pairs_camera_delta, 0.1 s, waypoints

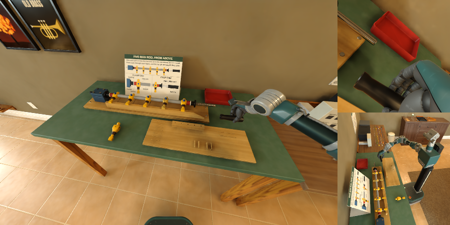R 349 29 603, 1 71 71, 18 -70 70, 26, tips 15 27 124, 20 67 125, 4 68 125, -12 69 121, -28 64 109. Base. Head 0 44. Camera 529, -1 -71 -70

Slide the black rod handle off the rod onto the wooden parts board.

position x=-13 y=+28 z=-27 rotation rx=-1.0 ry=-0.5 rz=-0.1 grip=-16 thumb thumb_x=+1 thumb_y=+25 thumb_z=-8 index index_x=+0 index_y=-13 index_z=-4 middle middle_x=+0 middle_y=-6 middle_z=-2 ring ring_x=+0 ring_y=-3 ring_z=-1 little little_x=+0 little_y=+0 little_z=+0 | base forward=+0 left=+0 turn_left=+0.0 | head pan=-0.2 tilt=+0.0
